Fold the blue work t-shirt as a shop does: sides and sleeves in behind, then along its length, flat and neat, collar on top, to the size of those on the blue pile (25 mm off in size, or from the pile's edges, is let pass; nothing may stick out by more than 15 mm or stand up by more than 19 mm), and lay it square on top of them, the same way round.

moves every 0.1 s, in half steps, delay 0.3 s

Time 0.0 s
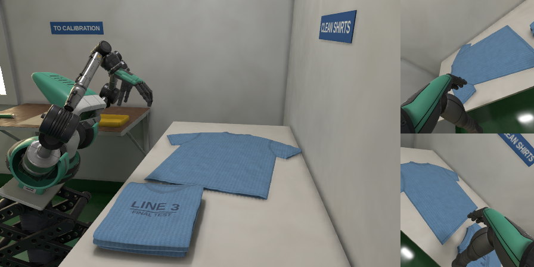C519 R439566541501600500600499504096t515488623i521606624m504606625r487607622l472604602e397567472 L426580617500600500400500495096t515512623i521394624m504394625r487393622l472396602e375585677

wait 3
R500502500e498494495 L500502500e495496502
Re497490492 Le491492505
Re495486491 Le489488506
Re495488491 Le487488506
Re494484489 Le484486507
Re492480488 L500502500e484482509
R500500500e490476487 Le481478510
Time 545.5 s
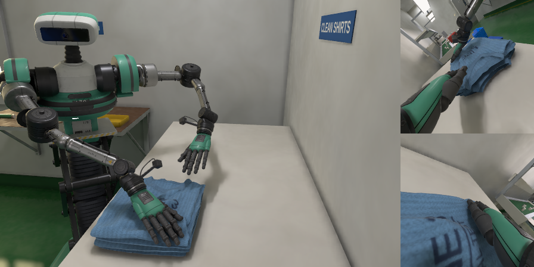C519 R476639443520598497563485424028t555604574i527641599m504653602r482645597l461623586e373573491 L499625517497599486528514595028t555396574i526359600m504347602r482355598l460377585e491552622

R498472499i500502498
R496478499501502503500
R491480501i499501498
R483478504501502503500i500501498 L498500499
R473478504501502503500i500501499 L485496500
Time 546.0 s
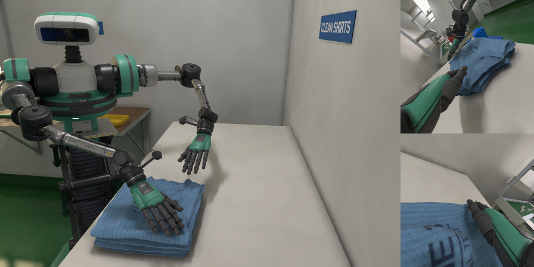C519 R475632443519598497563486423029t555604574i527643597m504653602r482645597l461623586e371570487 L499625517497599486528514595028t555396574i526359600m504347602r482355598l460377585e491551622

R465478506501502503500 L470494499
R458480507502502505500i500499501e457484468 L462494498500498500500
R454482507i500500499e454482469 L458494498
R451484510503502503500i500500499 L456494497499498502500
R448484512503502503500i499500500 L454494497
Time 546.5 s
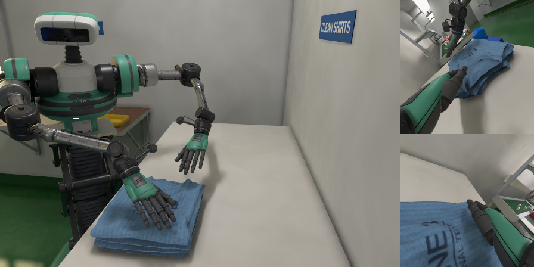C519 R468627444517599498562488422030t555604574i527644597m504653602r482645597l461623586e362567480 L495624517497599486527514595028t555396574i526359600m504347602r482355598l460377585e491550623

R446488511502502505500i500499501 L452496496499498502500
R447490509502502505500 L451494493
R449494510502502505500 L450494491500498500500
R451496510 L448496490500498500500
R451500510501502503500 L448498490499498502500
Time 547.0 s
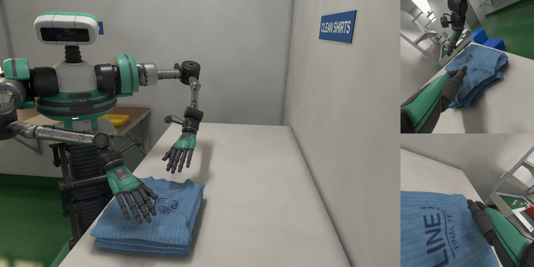C519 R454623447513599499560491421029t555604574i527643597m504653602r482645597l461623586e348565474 L483623516496599486525515596028t555396574i526359600m504347602r482355598l460377585e490549623

R448502512503502503500e455492488 L450498491499498502500
R445504513 L451498489
R444504512503502503500 L451498487500498500500
R445506513 L455500484497498501500
R450506512 L456502480
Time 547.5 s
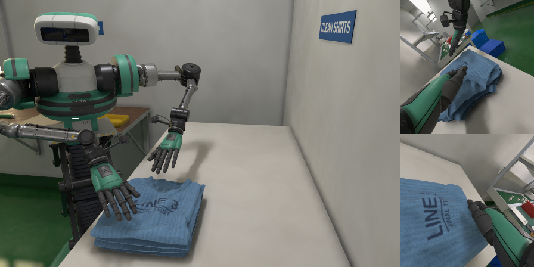C519 R441623450511599500559493420029t555604574i527643597m504653602r482645597l461623586e335564470 L470623513496599485524515596028t555396574i526359600m504347602r482355598l460377585e491553622

R455508510501500503500 L457504474497500501500e504538478
R460510510503502503500 L461504469e502546468
R467510508503502503500 L462504465497500501500
R474510505 L465508464497498501500
R484510502501500503500 L466508461
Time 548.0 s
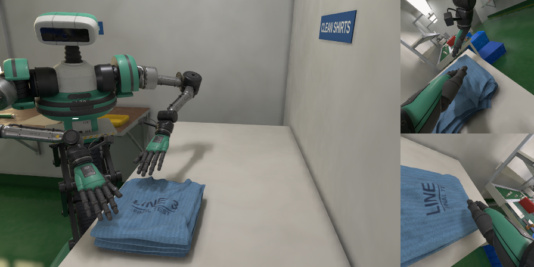C519 R428625453509600501558496419029t555604574i527643597m504653602r482645597l461623586e324564470 L458623506496599484522517596028t555396574i526358600m504347602r482355598l460377585e492563616

R493512501 L469510460498500499500
R497518501 L471510460496500499500
R499524502 L474510462
R499528502 L476510462497500501500
R500530500e508508501 L480510464
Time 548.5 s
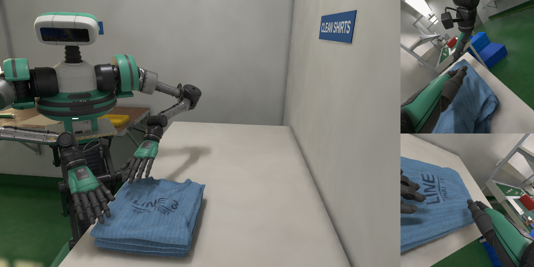C519 R424629453508600502558497419029t555604574i527643597m504653602r482645597l461623586e321565470 L450626496496598482522519596028t555396574i526358600m504347602r482355598l460377585e490577606

R500532500 L482508465497500501500
R500530500 L484508470
R500518500 L490506481
hold
L500498500498498499500
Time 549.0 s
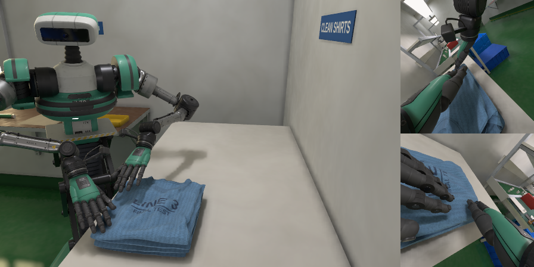C519 R424637453508600502558497419029t555604574i527643597m504653602r482645597l461623586e322568471 L445629487495598481521520596028t555396574i526358599m504347602r482355598l460377585e486586597

hold
L502500501
hold
hold
hold
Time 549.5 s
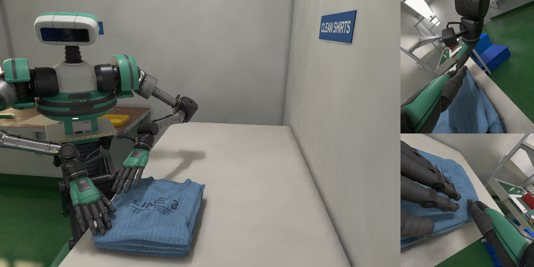C519 R424637453508600502558497419029t555604574i527643597m504653602r482645597l461623586e322568471 L444629486495598480521521596028t555396574i527358599m504347602r482355598l460377585e486587597

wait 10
R499504502
R499508502
R500510500m501500500
R500510500 Li500498497
R500508500 L500508500
R499506502m500499502 L501516498500502500500
Ri499500501 L501522498
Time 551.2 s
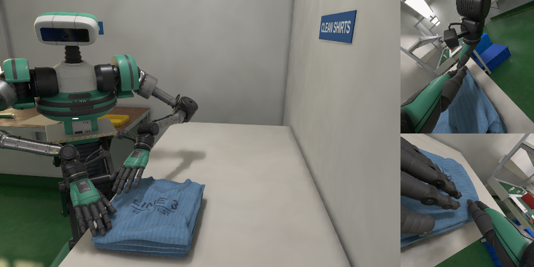C519 R424639453508600502558497419030t555604574i527643596m505654601r482645597l461623586e323569471 L444629486495598480521521596029t555396574i527358599m504347602r482355598l460377585e486587597

R500504506 L501522498
R501504509i499499502m500497503 L503524499
R500504511m500497503 L503522499
R502502512 L503520499500502500500
R501502513i500499500 L504520500
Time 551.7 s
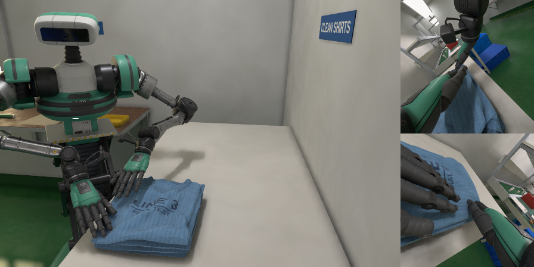C519 R424639454508600501558496418031t555604574i527645596m505655600r482645597l461623586e323570471 L445633485495598480521521595028t555396574i526359600m504347602r482355598l460377585e485589597

R503502514i501500500 L504520500
R502504512i501498501m501497504 L506520502
Ri501497503m501496504 L508518507500502500500
L509516514
R500502504m501495505 L509514521500502500500
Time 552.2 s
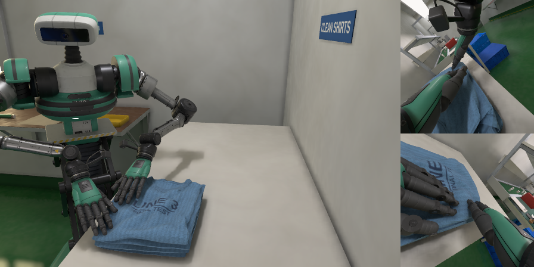C519 R424640456508600501557496418031t555604574i526645595m504655600r482645597l461623586e323570471 L446639485495598480522521595028t555396574i526359600m504347602r482355598l460377585e484590597

L509510525500502500500
Rm502496505 L508506529501502498500i501497496
Ri501498502 L508504529501502498500i501497495
L510502530500502500500i501497495
Ri501498502m502495505 L512502530r500501500
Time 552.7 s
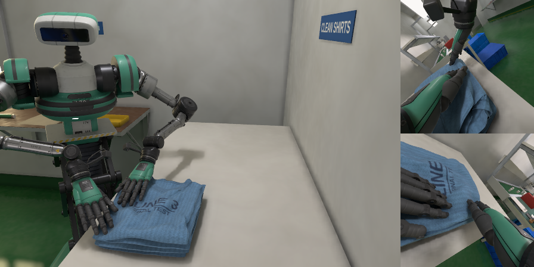C519 R424640457509600501557496418030t555604574i526643596m504654601r482645597l461623586e323571471 L448642490495598480524521595029t555396574i526358599m504346601r482355597l460377585e485587602

Rm502495505 L509502532502502501500i501497495
L506502533i501497495
Ri500499502 L508502533502502501500i501497494m500501502
L508500533i500496492r500501501
L506502535500502500500i500495491
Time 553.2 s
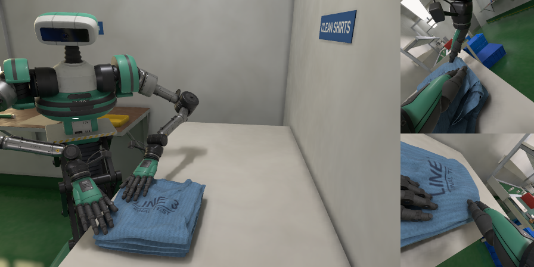C519 R424639457509600501557496418029t555604574i527643597m504653602r482645597l461623586e323571471 L450643498495598480526521594030t555396574i527356597m504346601r482355597l460377585e487581609

L502502533i500495490m500503502r500501502
L500502532502502501500i500500499
Ri500499501m501496505 L497502533i500502502
L495504535i500502503
L493504534
